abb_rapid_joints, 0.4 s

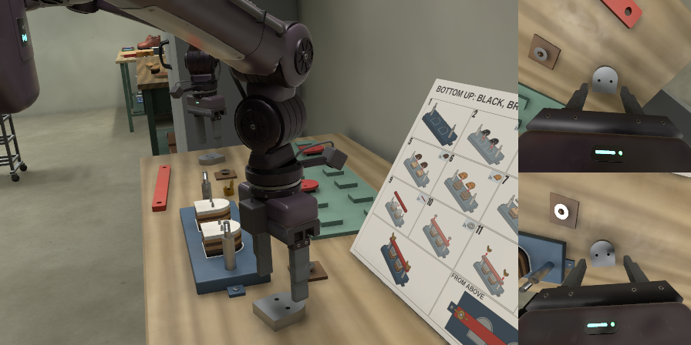R joints 97 65 -121 108 -66 -4 -64, 418 -324 58, 0 0 -100, 25 -97 0, 70. L joints 93 63 -115 85 -67 3 134, 483 415 57, 1 0 -100, -38 92 0, 61. Torso joints 800. Base. Camera 236 -891 398, 26 91 -31, 95 -30 -7
T_ROB_R: MoveAbsJ [97.3,65.3,-120.7,107.7,-65.8,-4.4,-63.9], vmax, fine, tool0;
T_ROB_R: g_MoveTo 69.6;
T_ROB_L: MoveAbsJ [92.7,63.3,-115.1,84.6,-67.0,3.1,134.2], vmax, fine, tool0;
T_ROB_L: g_MoveTo 60.8;
Set_torso [800.5];
Set_base [0.0,0.0,0.0];

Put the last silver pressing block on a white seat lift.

T_ROB_R: MoveAbsJ [97.1,65.6,-120.6,108.8,-65.9,-4.9,-62.7], vmax, fine, tool0;
T_ROB_L: MoveAbsJ [92.7,63.4,-115.1,84.6,-67.1,3.2,134.2], vmax, fine, tool0;
T_ROB_L: g_MoveTo 70.0;
Set_base [0.1,0.0,0.0];
